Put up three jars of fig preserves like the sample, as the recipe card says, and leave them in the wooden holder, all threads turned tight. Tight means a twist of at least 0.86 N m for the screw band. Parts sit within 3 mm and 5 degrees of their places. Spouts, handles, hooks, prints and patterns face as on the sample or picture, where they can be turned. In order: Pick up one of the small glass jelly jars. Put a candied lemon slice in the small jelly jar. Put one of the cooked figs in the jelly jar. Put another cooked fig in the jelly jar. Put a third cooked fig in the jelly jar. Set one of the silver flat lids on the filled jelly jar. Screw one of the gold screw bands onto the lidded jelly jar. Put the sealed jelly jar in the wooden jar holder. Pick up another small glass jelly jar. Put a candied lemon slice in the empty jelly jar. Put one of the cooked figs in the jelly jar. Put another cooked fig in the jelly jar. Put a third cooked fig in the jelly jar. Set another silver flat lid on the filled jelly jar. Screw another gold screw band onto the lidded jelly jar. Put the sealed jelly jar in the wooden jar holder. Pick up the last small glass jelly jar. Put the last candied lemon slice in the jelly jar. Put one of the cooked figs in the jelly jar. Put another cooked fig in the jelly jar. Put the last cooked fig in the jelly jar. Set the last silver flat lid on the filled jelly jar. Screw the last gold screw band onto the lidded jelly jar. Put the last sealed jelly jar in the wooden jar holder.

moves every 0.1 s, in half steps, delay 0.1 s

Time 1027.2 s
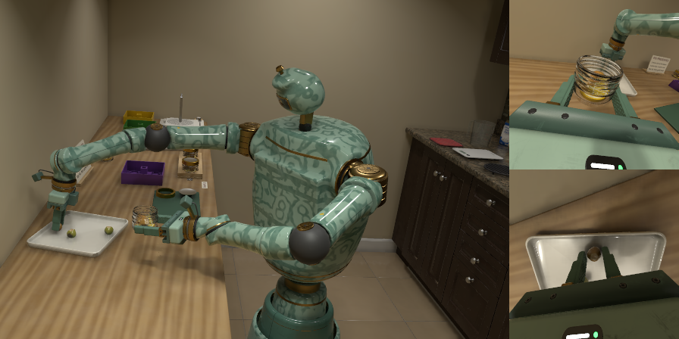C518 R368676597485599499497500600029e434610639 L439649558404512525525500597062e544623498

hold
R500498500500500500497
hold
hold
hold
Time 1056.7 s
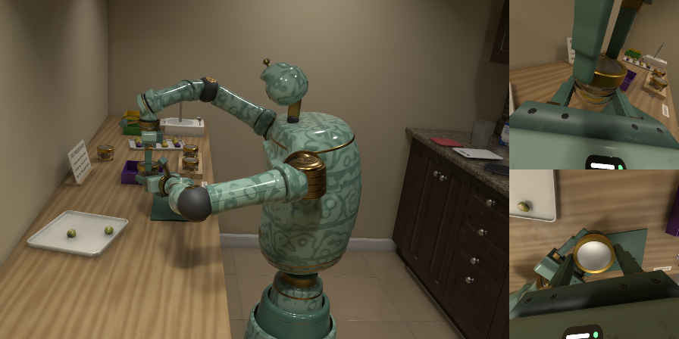C518 R426639648500600500487500599071e468579706 L424649650436512576576500565062e476623540

R504494499500530500500
R504494499500522500500
R502496499500520500500
R502496499500520500500
R502494499500520500500
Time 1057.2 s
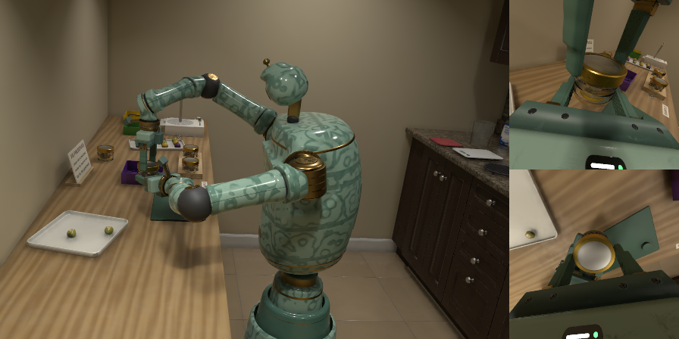C518 R426639648500600500520500598071e469576705 L424648650436511576576500565062e476623540

R504494501500520500500
R504494499500522500500
R502496499500522500500
R502496499500522500500
R502496501500522500500
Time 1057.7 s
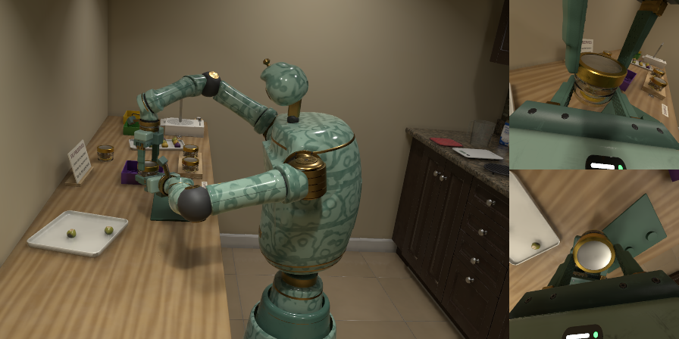C518 R427639648500600500539500592071e470574704 L424648650436512576577500564062e476623540

R502494499500524500500e499500498
R500494500500522500500
R500500500500496500500e502496499 L502500499500498500500
L501500502500498500500
L505498503
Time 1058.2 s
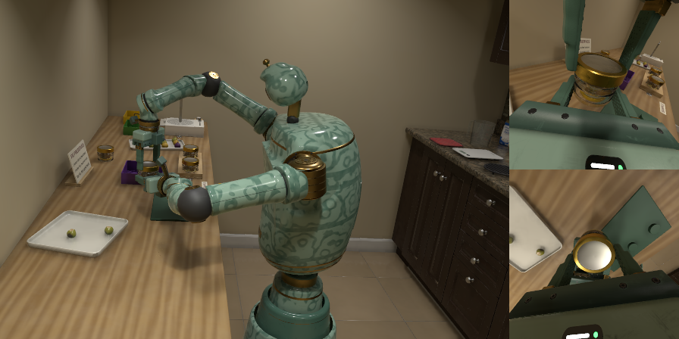C518 R426639648500600500547500588071e470574704 L424649650438512577578500563062e477623540

R504498501
hold
L502498499500502500526
hold
hold
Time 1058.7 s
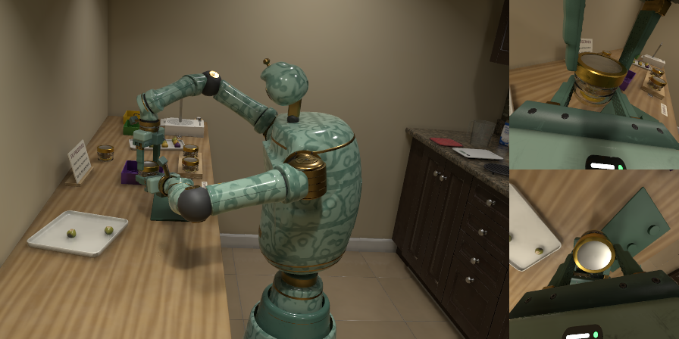C518 R427639648500600500546500589071e470573704 L425649650437512577577500564062e477623540

hold
R502488499 L501498502500502500500
R502464499
R504448514
R508456547500498500500
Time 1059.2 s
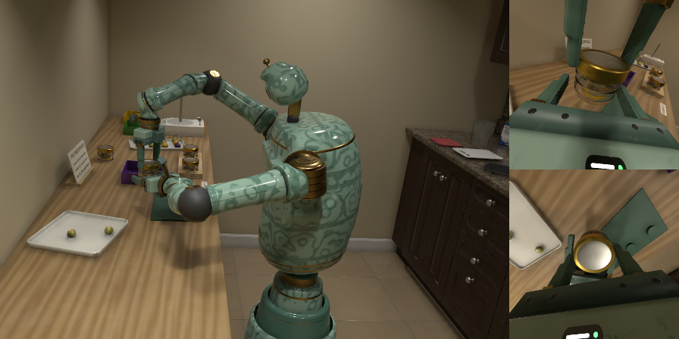C518 R427636648500600500545500589071e471572704 L424649650438512577578500563088e477623540

R510474578500496500500
R513490598500496500500 L502500501
R515498604
R515502606502496499500
R517506605
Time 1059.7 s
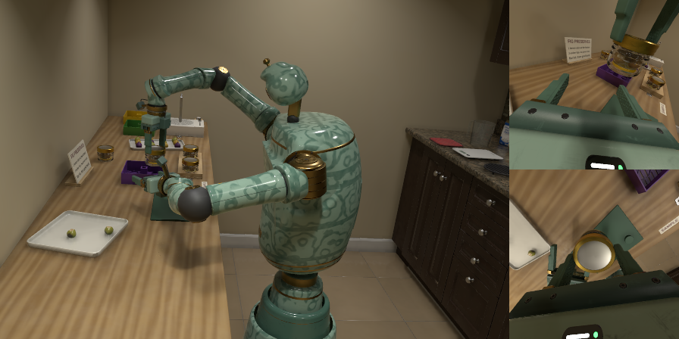C518 R429630668499600499543501590071e479571721 L425649650438512577578500563088e477623540

R517508605501496498500
R515508606
R515510606500496500500
R515510606
R515508606502496499500
